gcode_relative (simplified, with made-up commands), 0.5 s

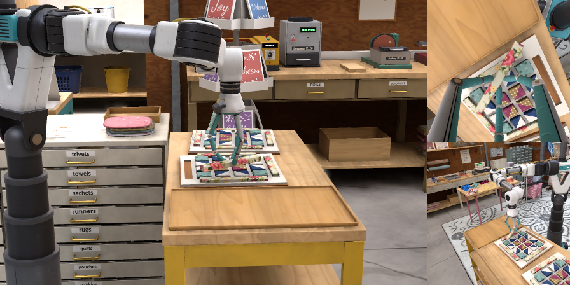R 416 -434 74, 0 0 -100, 34 94 0, 27, tips 0 -21 200, 16 11 199, -16 11 198. Base. Camera -1029 -1544 605, 75 61 -25, 63 -78 -1

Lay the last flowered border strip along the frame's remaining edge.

G91 G1 X-3.0 Y61.7 Z-0.2 A-0.2 B0.0 C20.5 S12.0
M100 (index) 1.3 -0.8 -0.9
M100 (middle) -1.7 -0.3 0.3
